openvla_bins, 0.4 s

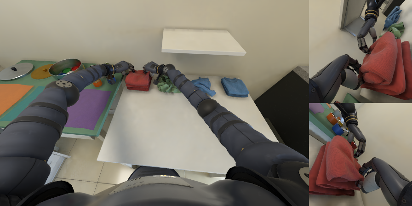R -53 -219 775, -25 12 96, -78 -61 -13, 16, tips 15 32 124, 21 62 126, 5 65 126, -13 63 122, -29 68 110. L -178 -229 781, 31 9 94, -78 60 20, 17, tips 15 -32 124, 21 -65 126, 5 -63 126, -14 -63 123, -29 -67 110. Base. Camera 561, 0 -60 -80

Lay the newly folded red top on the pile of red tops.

131 128 125 128 128 128 99 128 127 127 128 129 127 128 127 127 128 130 128 129 131 128 124 126 125 128 128 128 103 128 130 127 128 127 127 128 126 127 128 125 128 129 127 127 128 128 128
